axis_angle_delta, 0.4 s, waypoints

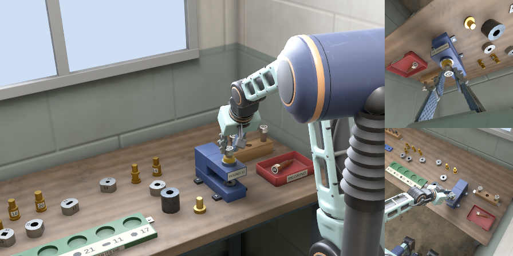R 575 -185 167, 53 -24 -81, 39 92 -2, 27. Base. Camera -434 692 862, 73 -54 -43, -61 -79 -4

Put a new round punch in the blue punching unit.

position: 0.0 0.0 -1.0; gripper: 0.9
base: 0.0 0.0 0.0
